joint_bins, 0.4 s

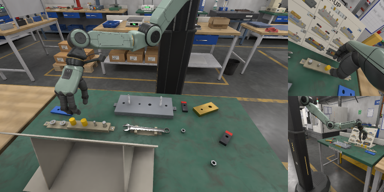R joints 60 40 62 23 -73 -40, 521 -568 981, -1 1 -100, 93 -36 -1, 40, tips 20 27 148, 31 86 150, 8 86 150, -13 48 79. Torso joints 754. Base. Camera 957 -335 1367, -78 6 -62, 8 100 0

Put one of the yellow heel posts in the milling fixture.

126 129 102 125 156 132 97 128 128 128 128 128 128 128 128 128 128 128 128 128 128 128 128
